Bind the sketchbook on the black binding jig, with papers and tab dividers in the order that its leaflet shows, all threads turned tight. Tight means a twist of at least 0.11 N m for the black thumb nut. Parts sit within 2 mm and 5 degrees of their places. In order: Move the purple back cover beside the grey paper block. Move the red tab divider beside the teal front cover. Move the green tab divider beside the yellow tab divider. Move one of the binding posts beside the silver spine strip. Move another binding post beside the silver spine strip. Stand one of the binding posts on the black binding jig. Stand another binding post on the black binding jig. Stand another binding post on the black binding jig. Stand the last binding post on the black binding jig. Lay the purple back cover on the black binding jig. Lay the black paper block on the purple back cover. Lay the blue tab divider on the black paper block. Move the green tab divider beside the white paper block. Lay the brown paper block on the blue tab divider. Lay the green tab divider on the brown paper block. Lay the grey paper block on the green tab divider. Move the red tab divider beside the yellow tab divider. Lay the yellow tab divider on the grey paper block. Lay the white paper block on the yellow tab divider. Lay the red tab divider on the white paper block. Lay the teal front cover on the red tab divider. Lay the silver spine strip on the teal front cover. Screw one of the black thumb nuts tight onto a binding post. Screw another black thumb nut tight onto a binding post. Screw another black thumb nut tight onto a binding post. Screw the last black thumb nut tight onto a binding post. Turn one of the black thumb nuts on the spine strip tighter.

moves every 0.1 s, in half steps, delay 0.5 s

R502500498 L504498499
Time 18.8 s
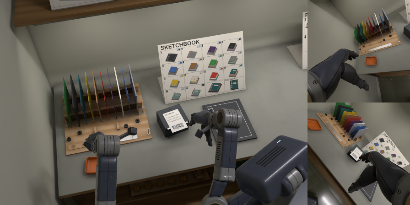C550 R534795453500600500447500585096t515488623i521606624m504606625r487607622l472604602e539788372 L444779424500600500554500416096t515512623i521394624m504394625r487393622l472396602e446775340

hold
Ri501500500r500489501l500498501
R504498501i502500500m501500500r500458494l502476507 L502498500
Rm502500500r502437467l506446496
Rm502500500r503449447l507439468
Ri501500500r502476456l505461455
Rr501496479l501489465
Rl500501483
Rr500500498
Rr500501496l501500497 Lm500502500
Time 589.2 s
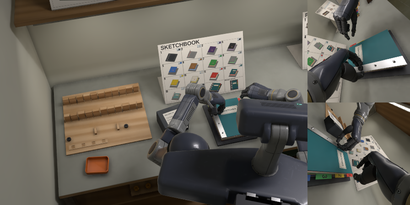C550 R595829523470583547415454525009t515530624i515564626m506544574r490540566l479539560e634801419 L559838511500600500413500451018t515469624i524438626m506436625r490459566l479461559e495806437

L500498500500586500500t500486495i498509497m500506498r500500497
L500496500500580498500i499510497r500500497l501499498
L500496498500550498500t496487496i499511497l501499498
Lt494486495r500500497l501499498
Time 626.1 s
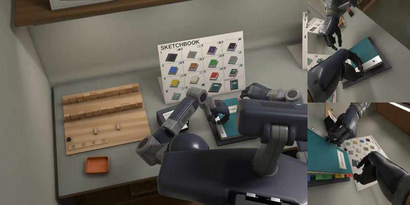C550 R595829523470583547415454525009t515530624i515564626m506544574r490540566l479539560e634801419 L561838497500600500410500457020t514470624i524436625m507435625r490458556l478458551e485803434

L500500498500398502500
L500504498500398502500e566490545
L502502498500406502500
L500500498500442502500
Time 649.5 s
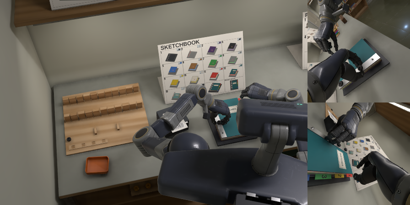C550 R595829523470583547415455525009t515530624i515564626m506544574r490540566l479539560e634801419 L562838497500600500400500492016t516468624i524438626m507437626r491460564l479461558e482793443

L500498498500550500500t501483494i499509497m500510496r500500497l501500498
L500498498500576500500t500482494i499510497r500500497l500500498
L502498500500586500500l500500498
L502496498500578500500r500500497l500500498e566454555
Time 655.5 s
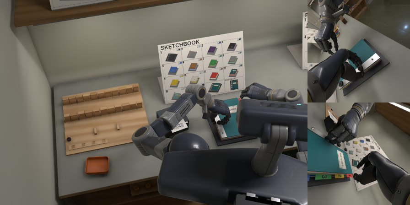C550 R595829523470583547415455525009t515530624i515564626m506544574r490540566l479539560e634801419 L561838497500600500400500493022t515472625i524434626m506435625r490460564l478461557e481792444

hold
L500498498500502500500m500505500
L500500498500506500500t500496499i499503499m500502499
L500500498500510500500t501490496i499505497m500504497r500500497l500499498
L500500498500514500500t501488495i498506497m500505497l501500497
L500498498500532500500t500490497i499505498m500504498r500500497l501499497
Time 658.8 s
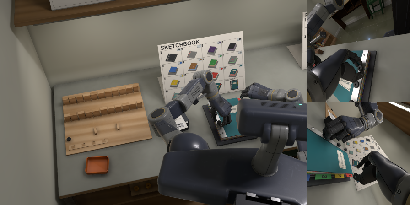C550 R595829523470583547415454525009t515530624i515564626m506544574r490540566l479539560e634801419 L562838498500600500423500563023t515472624i524435625m506434625r491460565l479461559e497782458

L499500496500470500500t500499500i500501500m501500500r499500501l501500500e474510486
L499498496500436500500t500501501i500499501m500500501
L499496496500414500500i500498501m500499501l500500501
L499498496500406498500i500499500e440538442
L501500496500428498500
L503498496500466498500
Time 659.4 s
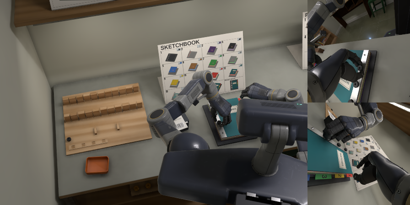C550 R595829523470583547415454525009t515530624i515564626m506544574r490540566l479539560e634801419 L562838498499600500416499555018t515469623i523436625m506435624r490459565l479461559e494783456

hold
hold
hold
Lt500494500i500505500m500505500
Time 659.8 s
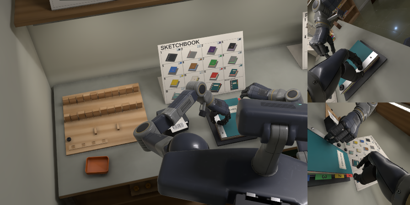C550 R595829523470583547415455525009t515530624i515564626m506544574r490540566l479539560e634801419 L561838497500600500400500496022t515472625i523435625m506434625r490460566l478461560e481791445

L500498498500502500500
L500500498500504500500i500505500m500505500
L500500498500506502500t500495498i500501499m500502498
L498500498500512502500t501487495i499505498m500505497r500500497l501499498
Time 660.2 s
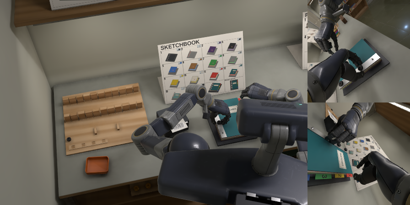C550 R595829523470583547415454525009t515530624i515564626m506544574r490540566l479539560e634801419 L562838498500600500400500492022t515472625i524435625m506434625r490460566l478461560e481791444

L500500498500522500500t502482493i499507497m500508496
L500498498500548500500t501481493i498509497m500509496l501500497
L500498498500574500500t502478491i498512496m499512495r500500497l501500497
L502498498500584500500t501477490i498513495m499513494e562456558
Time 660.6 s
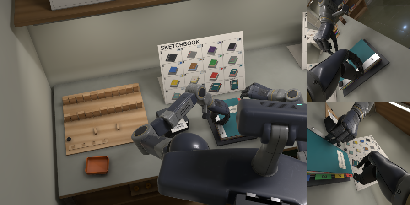C550 R595829523470583547415455525009t515530624i515564626m506544574r490540566l479539560e634801419 L562838498500600500400500495014t515468625i524439626m506438626r490460566l478461560e481791445

L502496498500580500500t498484494i499509497m500508497r500500497l500500498
L500496498500550500500t495486495m501506498r500499497l500500498
L501496496500518500500t493483494i498510497l500500498
L499496496t492481492i498511496m500507497r500499497l500499498
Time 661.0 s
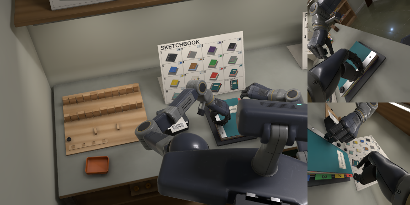C550 R595829523470583547415455525009t515530624i515564626m506544574r490540566l479539560e634801419 L561838498500600500405500530011t518464623i523438625m506439624r490460563l479461557e488787451

Lt493480491m500509495l500499498
Lt496485495i499507498m500507497
Lt499495499i500502500m501503499r500500501l500501500
Lt501502500i500498500m501500500l500501501
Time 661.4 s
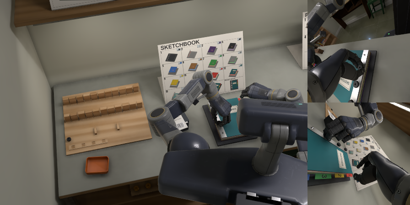C550 R595829523470583547415454525009t515530624i515564626m506544574r490540566l479539560e634801419 L562838498500600500423500563010t521464623i524440625m506439625r490459559l479460554e497781458

Lt501503500i500497500m500499500
Lt500503500i500496500m500497500
Lt499502500
Li500499500
Lt498503500r500500502l501500502
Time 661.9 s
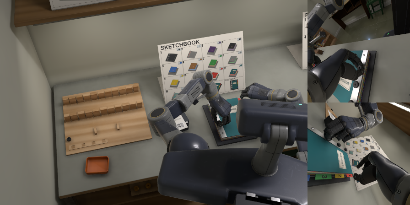C550 R595829523470583547415454525009t515530624i515564626m506544574r490540566l479539560e634801419 L562838498500600500423500563011t520465624i524440625m506438625r490459558l478460552e497781458

Lt497503500i500499500r500502503
Lt496503500r500502503
Lr500501503l500500502
Lm500499500
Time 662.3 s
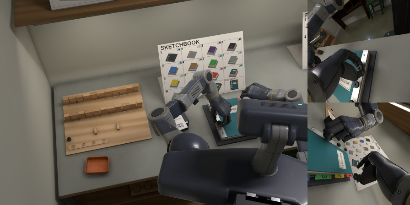C550 R595829523470583547415454525009t515530624i515564626m506544574r490540566l479539560e634801419 L562838498500600500423500564017t520468624i524436625m506435625r490459559l478460553e497781458

Lt499501500i500499500r500500502l500500502
Lr500500502l500500502
hold
Ll500500502
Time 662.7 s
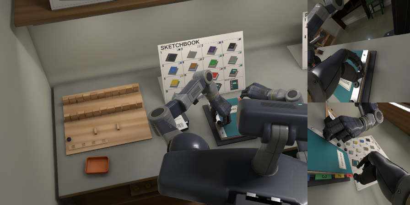C550 R595829523470583547415454525009t515530624i515564626m506544574r490540566l479539560e634801419 L562838498500600500423500564021t516471624i524435625m506435625r490461563l478460556e497781458

Lr500499501
Lt499501500i500499500r500499501l501500501
L500498498500494500500t500497500i499501500m500502500r500499500
L500498498502484500500t499500500m501500500r500500501
L499498496502454500500t500496499m500502499r500500499
L499498496500422500500t499501500m500499500r500500501e437532453
L499498496500408498500t500502501i501499501
L501500496500412498500
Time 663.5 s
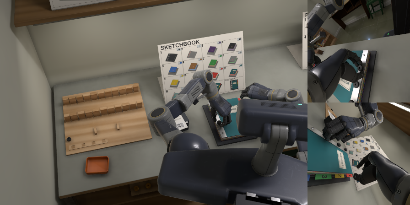C550 R595829523470583547415454525009t515530624i515564626m506544574r490540566l479539560e634801419 L562838498500600500422500563023t515472624i524434625m506434625r490460566l479461559e496781458

L503500496500446498500
L502498498500482500500
hold
hold
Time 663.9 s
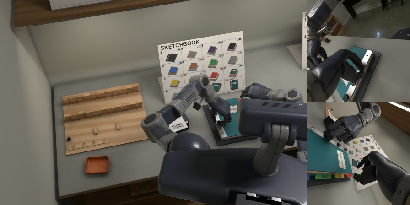C550 R595829523470583547415454525009t515530624i515564626m506544574r490540566l479539560e634801419 L561838498499600500403499525020t515470623i523435625m506435625r490460566l479461559e484788449

Lt500495500i500506499m500504500
L499498496500502500500t500494500i500507499
L500498498500504500500m500505500
L500498498500508500500t500498499i499501500m500501500
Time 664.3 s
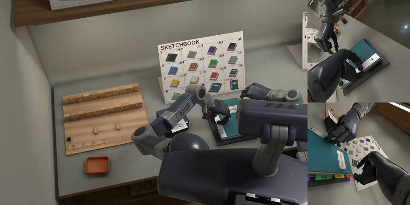C550 R595829523470583547415454525009t515530624i515564626m506544574r490540566l479539560e634801419 L562838498500600500400500492023t515472625i524434626m506434625r490460566l479461559e481791444

L500500498500512500500t501488496i498505498m500505498r500500498l500500499
L500500498502520500500t502479492i498510497m500509496r500500497l500500497
L498498498500546500500t502478491i498511496m500510495e525476534
L500498500500574500500t502478491i498512496m500511495r500500497
